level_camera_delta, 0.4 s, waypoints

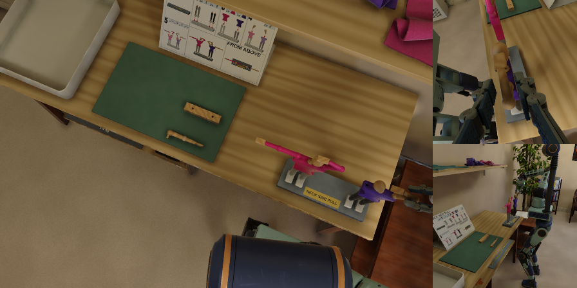R 554 1152 168, -70 65 30, 40 1 91, 30. Base. Camera 1481, 0 96 27, 100 0 0

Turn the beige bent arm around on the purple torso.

R496503501500500500470 B500500500
